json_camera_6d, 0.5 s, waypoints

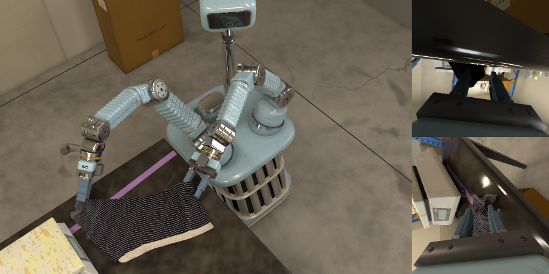R -398 191 1515, -21 97 13, 1 -13 99, 35. L -49 175 1515, -47 84 -28, 87 37 -34, 42. Camera 2250, -6 -59 -80
{"right": {"position": [-0.398, 0.191, 1.515], "rotation": [-0.978, -0.210, -0.017, 0.011, -0.132, 0.991], "gripper": 0.035}, "left": {"position": [-0.049, 0.175, 1.515], "rotation": [0.183, 0.402, 0.897, 0.866, 0.366, -0.340], "gripper": 0.042}}

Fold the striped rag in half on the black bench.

{"right": {"position": [-0.393, 0.163, 1.509], "rotation": [-0.977, -0.214, -0.006, 0.022, -0.130, 0.991], "gripper": 0.045}, "left": {"position": [-0.033, 0.147, 1.522], "rotation": [0.183, 0.402, 0.897, 0.866, 0.366, -0.341], "gripper": 0.056}}
